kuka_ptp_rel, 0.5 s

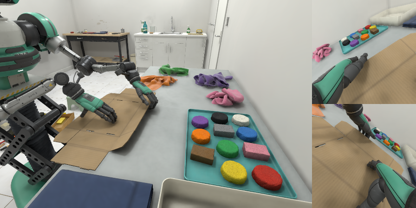R joints 35 28 -43 111 21 -81 45, 497 -63 827, -4 10 -99, 99 10 -3, 96, tips 15 -30 112, 21 123 112, 4 126 112, -13 125 109, -29 119 90. L joints 53 10 -31 64 35 -60 16, 670 48 835, -2 -29 -96, -98 20 -4, 0, tips 64 -96 79, 23 -82 105, 4 -85 111, -13 -78 106, -32 -69 92. Torso joints 242. Base. Camera 879 -609 1228, -18 86 -47, 98 21 0

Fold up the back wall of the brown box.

R: PTP_REL {A1 -0.14, A2 0.02, A3 -0.08, A4 -0.21, A5 -0.08, A6 0.31, A7 -0.02}
R: SET_middle({middle_x 0.5, middle_y -1.8, middle_z 1.9})
L: PTP_REL {A1 -6.50, A2 6.45, A3 -0.91, A4 19.38, A5 -1.07, A6 -7.78, A7 8.55}
L: SET_little({little_x -0.1, little_y 0.8, little_z -1.2})
